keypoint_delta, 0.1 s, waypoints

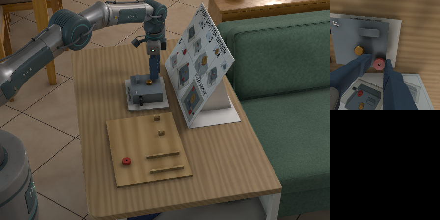R -56 1173 1757, 0 100 -1, 8 1 100, 34. Base. Camera 1239, -1 61 79, 100 2 0

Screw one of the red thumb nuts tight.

R490500498533501513465500484 B500501500
